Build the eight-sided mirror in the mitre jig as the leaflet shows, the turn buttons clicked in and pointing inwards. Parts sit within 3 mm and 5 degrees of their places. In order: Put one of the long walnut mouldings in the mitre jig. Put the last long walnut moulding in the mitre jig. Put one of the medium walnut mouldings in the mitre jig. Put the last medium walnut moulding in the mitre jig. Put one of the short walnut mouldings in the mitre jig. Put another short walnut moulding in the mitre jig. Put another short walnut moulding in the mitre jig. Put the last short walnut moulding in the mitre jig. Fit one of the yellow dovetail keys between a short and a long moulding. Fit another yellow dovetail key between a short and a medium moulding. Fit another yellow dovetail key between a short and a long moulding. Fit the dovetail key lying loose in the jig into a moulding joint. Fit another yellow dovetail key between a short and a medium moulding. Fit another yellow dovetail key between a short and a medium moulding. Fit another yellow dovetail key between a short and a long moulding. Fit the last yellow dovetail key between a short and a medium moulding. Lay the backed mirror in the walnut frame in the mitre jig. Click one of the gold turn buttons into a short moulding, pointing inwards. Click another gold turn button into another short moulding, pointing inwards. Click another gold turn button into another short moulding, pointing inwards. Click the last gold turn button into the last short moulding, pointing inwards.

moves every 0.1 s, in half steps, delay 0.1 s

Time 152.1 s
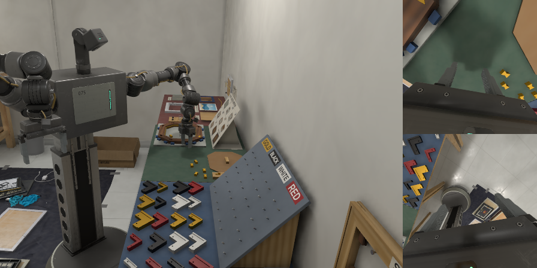C521 R379619489500600500434500425110e317543498 L490695689500600500558500418056e477598742

L558506394500536500500
L550514409500532500500e567544418
L533520435500522498500e546534435
L520524465500512498500e527520458
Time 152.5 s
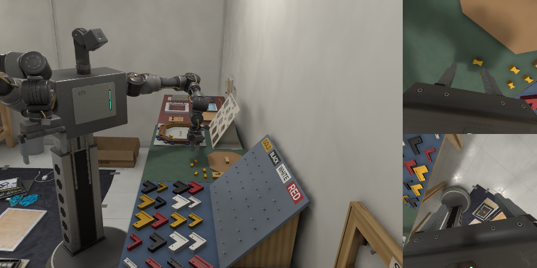C521 R379619489500600500434500425110e317543498 L501697670499600500538500407056e491608725

L504522489500506500500e512514480
L500510498
hold
hold
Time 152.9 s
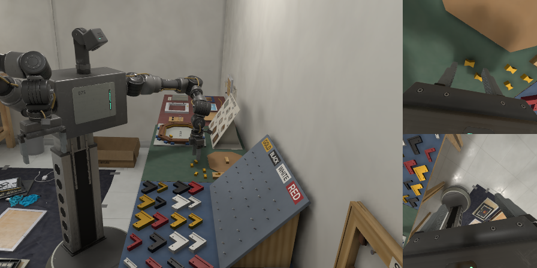C521 R379619489500600500434500425110e317543497 L502700668499600500535501406056e492609723

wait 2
L498500502
hold
L498500502
hold
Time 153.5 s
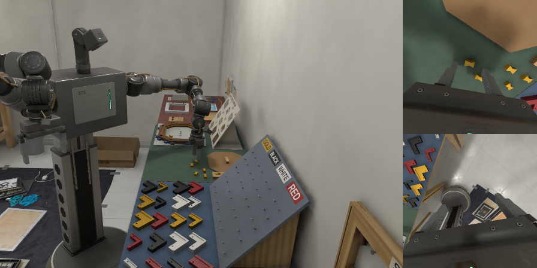C521 R379619489500600500434500425110e317543497 L502700668499600500535500406056e492609723

hold
L498512502500500500476
L497526504
L499532504
L500528502
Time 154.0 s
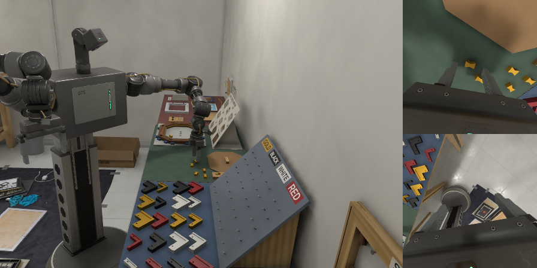C521 R379619489500600500434500425110e317543497 L502704669499600500535501406045e492611723

L498516502
L498504500500500498500
hold
hold
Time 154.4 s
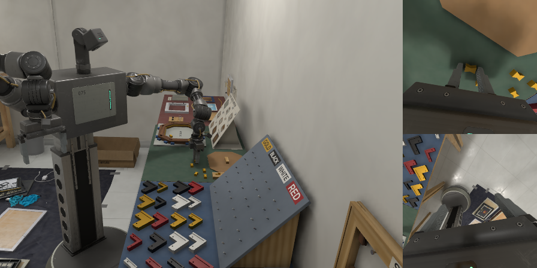C521 R379619489500600500434500425110e317543497 L502707669500600501535501406032e492612722

hold
hold
L498500502500500500488
hold
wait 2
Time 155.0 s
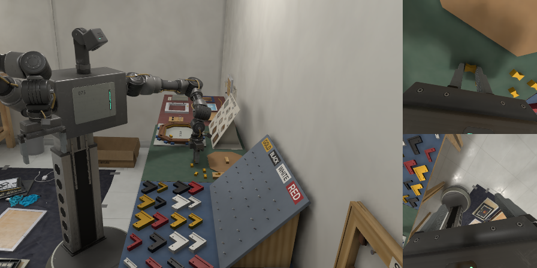C521 R379619489500600500434500425110e317543497 L502707669500600501535501406023e492612723

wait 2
L498496500500500500496
L498488500
L495472503
L490456510
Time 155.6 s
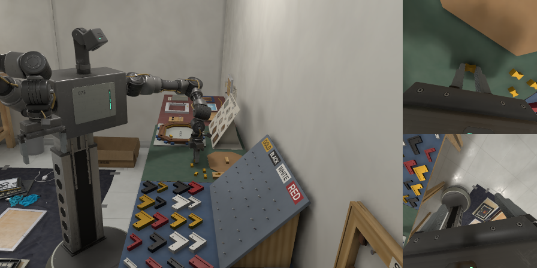C521 R379619489500600500434500425110e317543497 L502705669500600501535501406023e492611723

L474448534500498500500
L448454566
L429470594500498500500
L419486608498498500500
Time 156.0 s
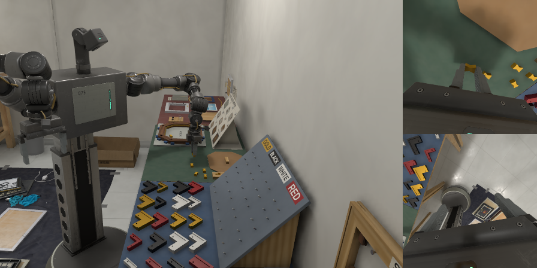C521 R379620489500600500434500425110e317543497 L494695678500600501536501407023e483602736

L417496610498496500500
L419500608e405438571
L419500608500498502500
L419500606500498502500
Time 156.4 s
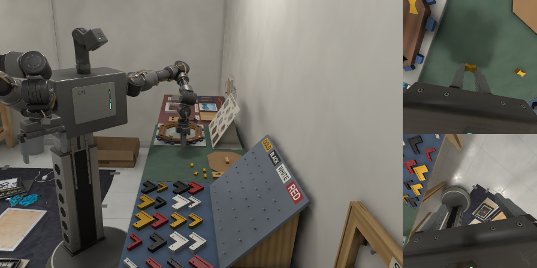C521 R379619489500600500434500425110e317543498 L477695701500600500538500407023e462588752

L417498610500496500500e387438546
L419498608e380446540
L419500610500496500500e375458532
L419500610e374462523
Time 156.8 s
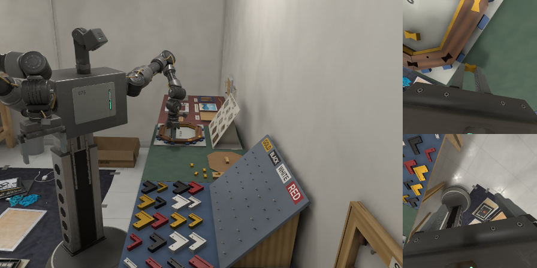C521 R379619489500600500434500425110e317543497 L460694724500600500540500408023e436576760

L424500601500498500500e382474514
L432502588e406482506
L449508564500498500500
L467512541
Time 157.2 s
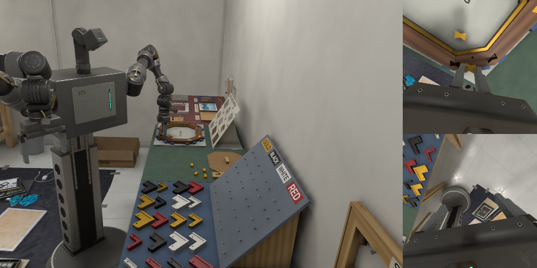C521 R379619489500600500434500425110e317543497 L445695744500600500542500409023e415572762

L482510521
hold
L498500500
hold
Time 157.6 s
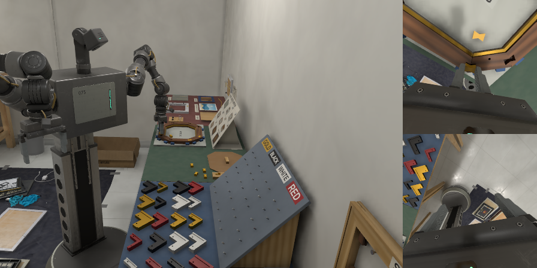C521 R379619489500600500434500425110e317543497 L442697748500600500542500409023e413573762

hold
hold
hold
L497498495
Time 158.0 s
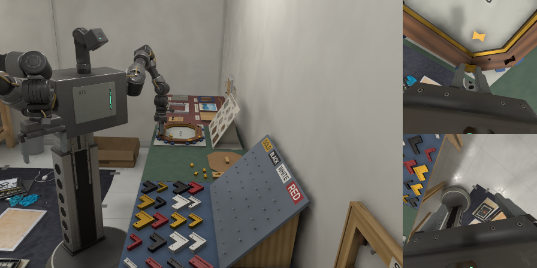C521 R379619490500600500434500425110e317543497 L442697748500600500542500409023e413573762

hold
L498500498
hold
hold
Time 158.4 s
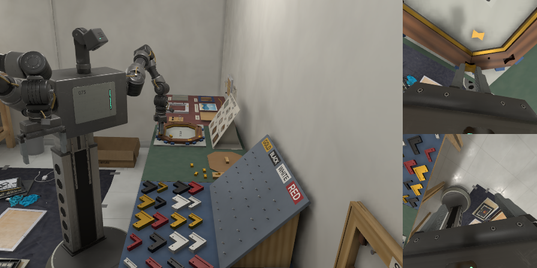C521 R379619489500600500433500425110e317543497 L442697747500600500542500409023e414573762

L500502502
L500506502
L500506502
hold
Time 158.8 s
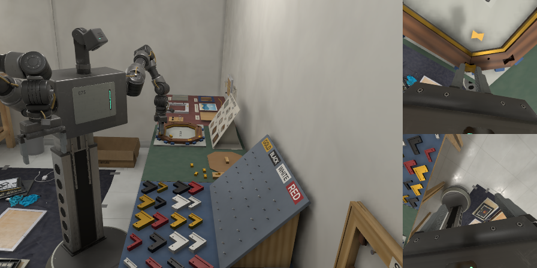C521 R379619489500600500434500425110e317543497 L443697747500600500542500409023e414574762

L498502502
hold
hold
hold
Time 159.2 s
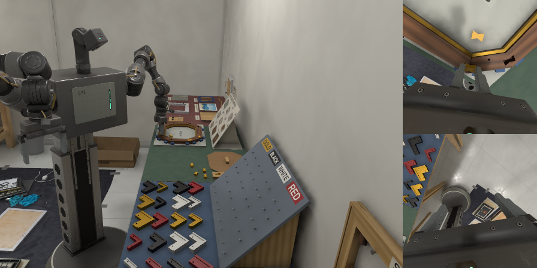C521 R379619489500600500434500425110e317543497 L443698748500600500542500409023e414574762

hold
hold
hold
L498500502
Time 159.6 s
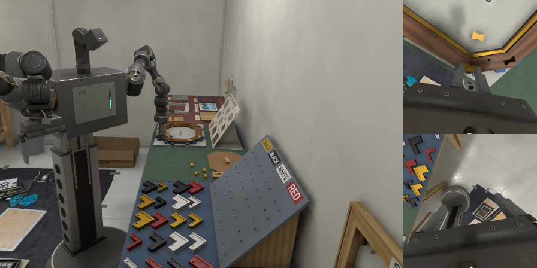C521 R379619489500600500434500425110e317543497 L443698748500600500542500409023e414574762

hold
hold
hold
L496500497
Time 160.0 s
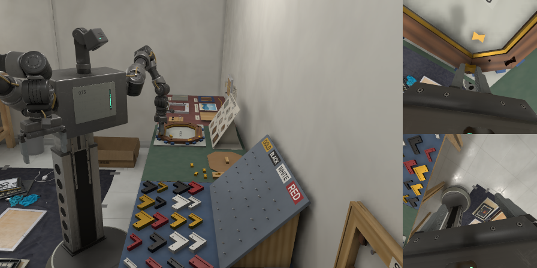C521 R379619489500600500434500425110e317543497 L443698748500600500542500409023e414574762

L495502495
hold
L498504498
L498506500
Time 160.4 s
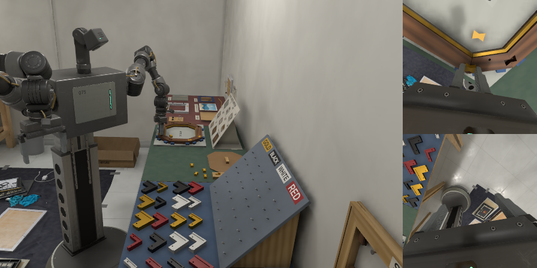C521 R379619489500600500434500425110e317543497 L442698748500600500542500409023e414575762

L498506500
L498506500
L500506500
L498506500
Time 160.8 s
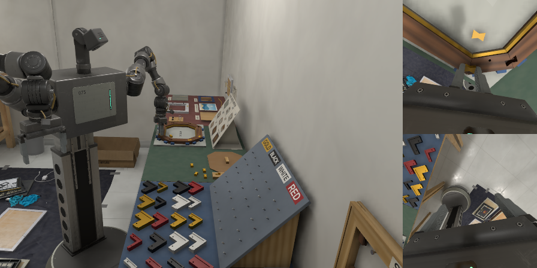C521 R379619489500600500434500425110e317543497 L442700747500600500542500409023e415576763

hold
hold
hold
L498500502500500500510
hold
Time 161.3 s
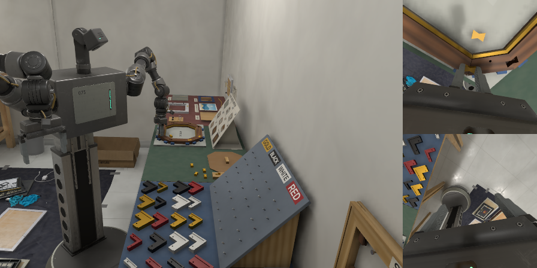C521 R379619489500600500434500425110e317543497 L442700747500600500542500409023e415576763

hold
hold
L498494500
L498488500
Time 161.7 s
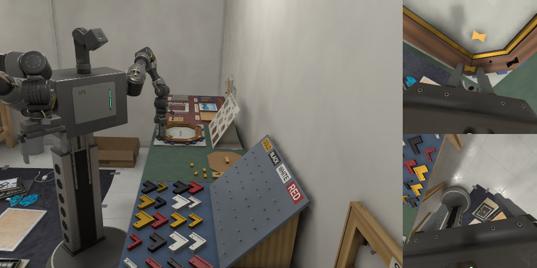C521 R379619489500600500434500425110e317543497 L442700748500600500542500409033e415576763

L508480503
L527472511
L547474520
L566488527
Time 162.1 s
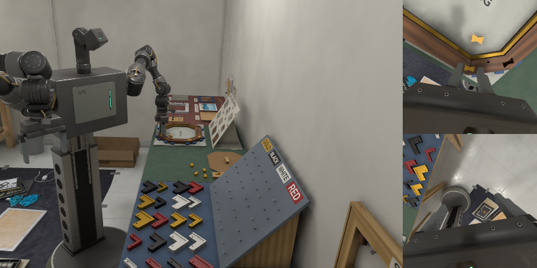C521 R379619490500600500434500425110e317543497 L446696750500600500542500409033e418572761

L564502527
L546514518e532524503
L521514510
hold
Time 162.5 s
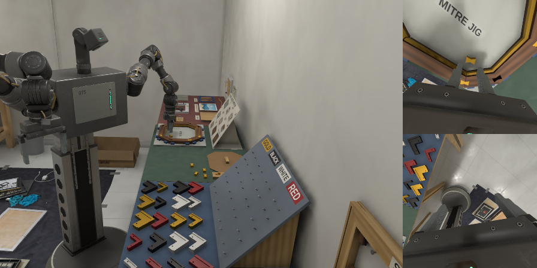C521 R379619489500600500434500425110e317543497 L458697754499600500542500409033e425575762

hold
hold
L498500498
hold
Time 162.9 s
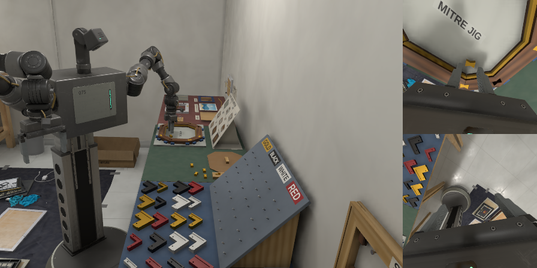C521 R379619490500600500434500425110e317543497 L458697755500600500542500409033e425575762

hold
L498500498
hold
hold
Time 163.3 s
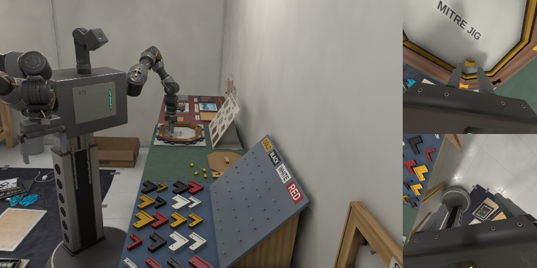C521 R379619489500600500434500425110e317543497 L458697754500600500542500409033e425575762

hold
L498514500
L498526500
L498530500
L498526500
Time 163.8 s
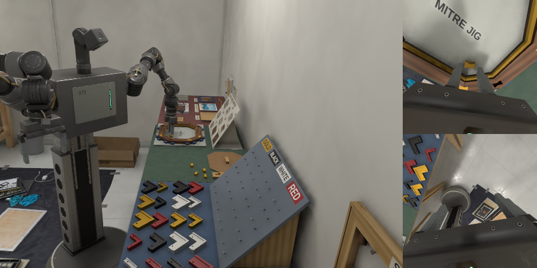C521 R379619489500600500434500425110e317543497 L458701754500600500542500409033e426578762

L498516500
hold
hold
hold
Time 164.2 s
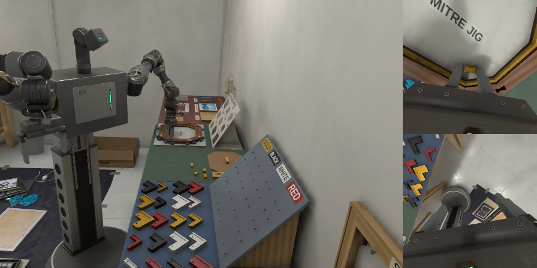C521 R379619489500600500434500425110e317543497 L458704754500600500542500409033e427580763

hold
hold
hold
L498500502
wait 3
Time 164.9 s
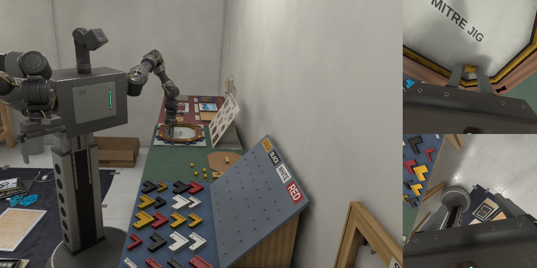C521 R379619489500600500434500425110e317543497 L458704755500600500542500409033e427580763

L498498498500502500487
hold
hold
hold
hold
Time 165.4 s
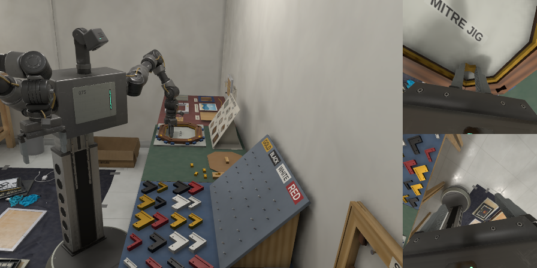C521 R379619489500600500434500425110e317543497 L458704755500600500541500409023e427580763

hold
L500496500
L498488500
L495476505500504498500
L489462516500510498500
L476460545500524500500
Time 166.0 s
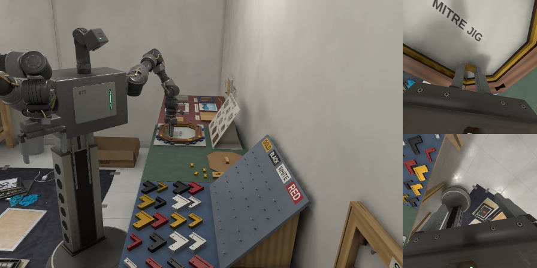C521 R379619489500600500434500425110e317543497 L458700756500600500539500408023e425575762

L462470579500546500500e466474496
L451482607500562500500
L445492621500568500500
L446500617500564500500
